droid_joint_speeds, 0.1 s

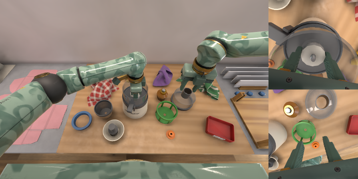R joints 110 48 -124 112 -109 77 -132, 423 -241 239, 0 0 -100, -17 -99 0, 44. L joints 66 8 -80 80 97 -110 -161, 451 -5 155, 0 0 -100, 100 7 0, 50. Torso joints 415. Base. Head 0 54. Camera 115 0 662, 58 0 -81, 0 -100 0

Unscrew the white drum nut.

[0.00, 0.00, 0.00, 0.00, 0.00, 0.00, 0.00, 0.60, 0.05, 0.01, -0.05, 0.00, 0.04, 0.04, 1.00, 0.63, 0.000, 0.000, 0.000, 0.00, 0.00, 0.00]
